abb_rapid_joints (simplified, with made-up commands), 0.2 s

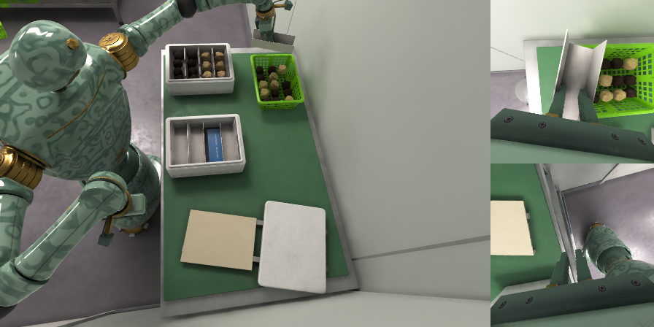R joints 121 51 -82 122 -115 127 88, 426 -206 159, 0 0 -100, -87 -50 -1, 14. L joints 118 77 -84 68 118 -107 38, 539 632 154, 34 8 -94, 24 -97 0, 23. Torso joints 205. Base. Camera 720 -266 921, -8 41 -91, 92 38 9
T_ROB_R: MoveAbsJ [121.3,51.1,-82.2,121.5,-115.1,126.9,88.1], v10, fine, tool0;
T_ROB_R: g_MoveTo 14.0;
T_ROB_L: MoveAbsJ [118.4,77.4,-84.2,68.3,118.3,-107.2,38.1], v10, fine, tool0;
T_ROB_L: g_MoveTo 23.4;
Set_torso [204.7];
Set_base [0.0,0.0,0.0];

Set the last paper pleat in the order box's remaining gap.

T_ROB_L: MoveAbsJ [117.6,80.2,-83.3,82.2,122.6,-108.7,40.9], v400, fine, tool0;
T_ROB_L: g_MoveTo 26.3;
Set_base [-0.1,0.1,0.0];
